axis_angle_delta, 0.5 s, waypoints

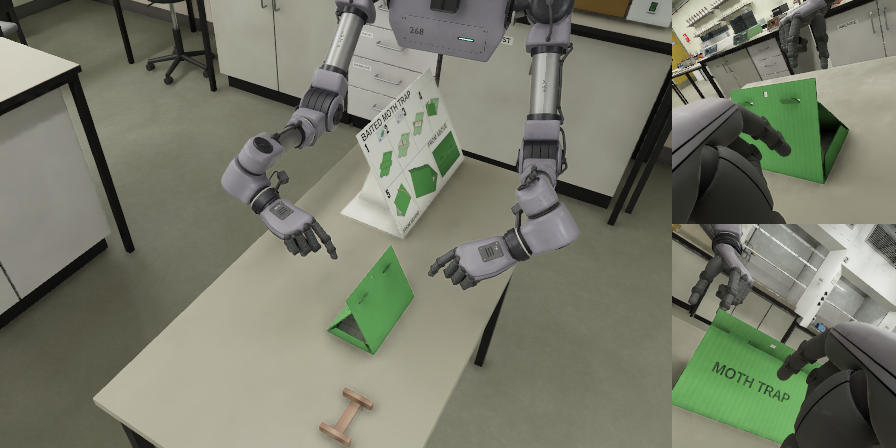R 641 -85 99, 8 48 -87, 34 81 48, 54, tips 16 -1 125, 25 94 126, 5 43 75, -11 40 66, -27 37 60. L 572 197 86, -6 -33 -94, -59 77 -23, 54, tips 15 0 124, 25 -93 126, 5 -43 74, -11 -40 66, -27 -37 60. Base. Camera 1385 276 921, -69 -29 -67, -40 92 1

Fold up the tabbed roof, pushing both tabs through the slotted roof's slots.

done
